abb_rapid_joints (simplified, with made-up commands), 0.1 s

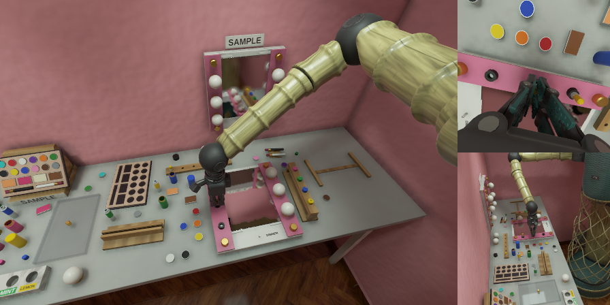R joints 88 57 55 117 70 58 19, 573 -291 867, 0 0 -100, 73 -69 0, 6. Torso joints 846. Camera 284 7 1541, 43 -55 -72, -79 -61 0
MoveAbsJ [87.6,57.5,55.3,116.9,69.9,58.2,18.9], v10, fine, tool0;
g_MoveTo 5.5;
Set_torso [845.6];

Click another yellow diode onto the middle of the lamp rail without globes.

MoveAbsJ [87.8,57.3,55.3,116.7,70.7,58.5,18.4], v10, fine, tool0;
g_MoveTo 22.0;
